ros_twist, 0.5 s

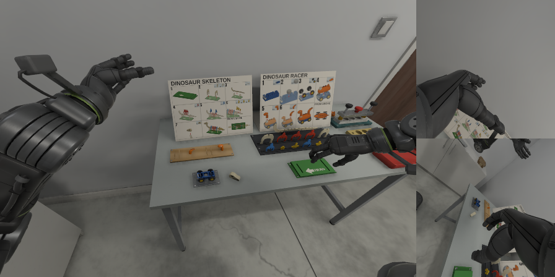R 372 -420 199, 22 5 -98, 40 91 13, 54, tips 12 6 105, 20 73 106, 5 73 105, -9 34 55, -18 33 50. L 493 63 468, 52 -85 11, -85 -52 2, 81, tips 13 10 103, 18 -89 104, 3 -89 105, -11 -90 102, -24 -88 86. Base. Camera 135 -15 577, 72 -14 -68, -18 -98 0

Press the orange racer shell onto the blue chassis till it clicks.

right_twist: {linear: {x: 0.000, y: 0.000, z: 0.000}, angular: {x: 0.00, y: 0.00, z: 0.00}}
right_gripper: {position: 0.054}
right_thumb: {thumb_x: 0.000, thumb_y: 0.000, thumb_z: 0.000}
right_index: {index_x: 0.000, index_y: 0.000, index_z: 0.000}
right_middle: {middle_x: 0.000, middle_y: 0.000, middle_z: 0.000}
right_ring: {ring_x: 0.000, ring_y: 0.000, ring_z: 0.000}
right_little: {little_x: 0.000, little_y: 0.000, little_z: 0.000}
left_twist: {linear: {x: 0.000, y: 0.000, z: 0.000}, angular: {x: 0.00, y: 0.00, z: 0.00}}
left_gripper: {position: 0.081}
left_thumb: {thumb_x: 0.000, thumb_y: 0.000, thumb_z: 0.000}
left_index: {index_x: 0.000, index_y: 0.000, index_z: 0.000}
left_middle: {middle_x: 0.000, middle_y: 0.000, middle_z: 0.000}
left_ring: {ring_x: 0.000, ring_y: 0.000, ring_z: 0.000}
left_little: {little_x: 0.000, little_y: 0.000, little_z: 0.000}
cmd_vel: {linear: {x: -0.019, y: -0.180}, angular: {z: 0.140}}
